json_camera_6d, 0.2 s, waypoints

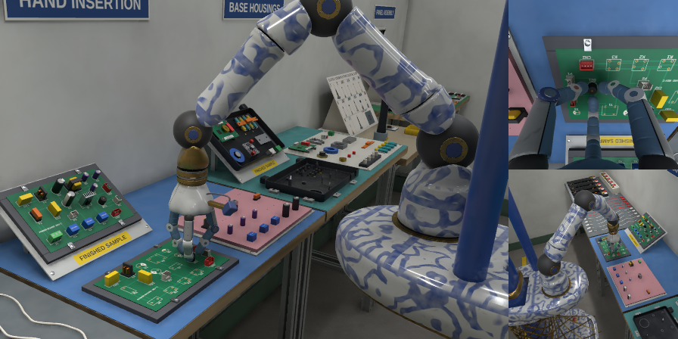R -129 164 1041, -6 95 32, -87 11 -48, 19, tips 0 -18 146, 15 9 146, -15 8 146. Base. Camera 510, 5 -95 -31
{"arm": {"position": [-0.129, 0.164, 1.041], "rotation": [0.494, 0.301, -0.816, -0.868, 0.110, -0.484], "gripper": 0.019, "thumb": [0.000, -0.018, 0.146], "index": [0.015, 0.009, 0.146], "middle": [-0.015, 0.008, 0.146]}, "base": [0.000, 0.000, 0.000]}

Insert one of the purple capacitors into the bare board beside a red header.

{"arm": {"position": [-0.088, 0.116, 1.099], "rotation": [0.125, 0.321, -0.939, -0.990, -0.016, -0.137], "gripper": 0.011, "thumb": [0.000, -0.015, 0.145], "index": [0.011, 0.006, 0.145], "middle": [-0.011, 0.006, 0.145]}, "base": [0.000, 0.000, 0.000]}
